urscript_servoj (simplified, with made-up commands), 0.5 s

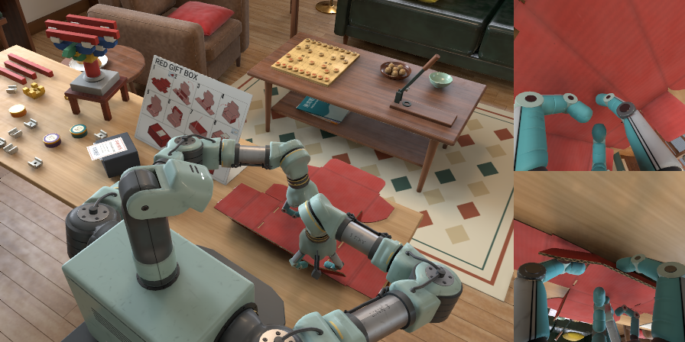R joints 78 26 -88 115 -148 106 144, 467 -54 791, 23 7 -97, -3 100 7, 47, tips 0 -31 133, 31 17 135, -25 14 132. L joints 76 20 -84 74 -122 86 15, 591 47 759, 7 -27 -96, 97 -20 13, 11, tips 0 2 147, 16 -10 108, -16 -10 108. Torso joints 263. Base. Camera -249 -412 1806, 59 46 -67, 62 -79 0
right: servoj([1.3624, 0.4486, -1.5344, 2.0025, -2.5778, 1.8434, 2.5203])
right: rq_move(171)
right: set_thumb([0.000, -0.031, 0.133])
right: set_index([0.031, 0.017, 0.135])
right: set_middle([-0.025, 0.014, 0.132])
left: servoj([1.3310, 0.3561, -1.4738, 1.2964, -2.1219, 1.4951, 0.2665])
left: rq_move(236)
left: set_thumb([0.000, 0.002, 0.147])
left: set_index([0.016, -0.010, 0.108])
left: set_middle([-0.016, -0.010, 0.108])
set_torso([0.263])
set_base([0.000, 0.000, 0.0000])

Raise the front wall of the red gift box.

right: servoj([1.2846, 0.4956, -1.3980, 1.9031, -2.4693, 1.8198, 2.5881])
right: rq_move(220)
right: set_thumb([0.000, -0.021, 0.130])
right: set_index([0.016, 0.009, 0.129])
right: set_middle([-0.014, 0.008, 0.129])
left: servoj([1.3114, 0.3490, -1.4814, 1.2783, -2.1235, 1.4872, 0.2620])
left: rq_move(223)
left: set_thumb([0.000, 0.013, 0.153])
left: set_middle([-0.017, -0.010, 0.109])
set_base([0.000, 0.000, -0.0003])
